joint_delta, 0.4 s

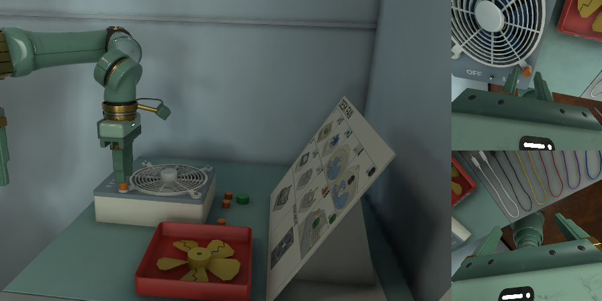R joints 126 29 -98 110 -102 105 -133, 440 -87 1014, 0 0 -100, 0 -100 0, 110. L joints 112 74 -105 133 119 -101 106, 383 303 889, 0 0 -100, 26 -96 0, 32. Torso joints 240. Base. Camera 861 -351 1205, -34 89 -31, 93 37 3

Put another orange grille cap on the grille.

R499500500500500499501500 L494428521308537496380508 B500500500
